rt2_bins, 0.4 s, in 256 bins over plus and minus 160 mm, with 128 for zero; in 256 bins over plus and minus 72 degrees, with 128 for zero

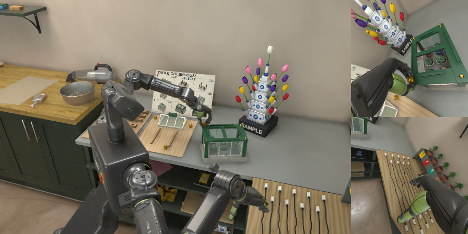R 333 -419 254, 0 0 -100, 100 0 0, 96, tips 15 -12 123, 21 106 124, 4 106 125, -13 107 122, -28 104 102. L 570 232 168, 0 1 -100, -100 2 0, 18, tips 14 -30 125, 24 -63 125, 6 -63 125, -10 -42 56, -22 -42 51. Base. Camera -181 -924 1065, 38 76 -53, 89 -45 -1

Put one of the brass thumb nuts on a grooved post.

0 128 128 128 128 128 128 0 128 128 128 128 128 128 128 128 128 128 128 128 128 128 128 128 128 129 128 128 71 248 128 127 128 128 128 128 128 129 127 128 128 128 128 128 128 128 128 128
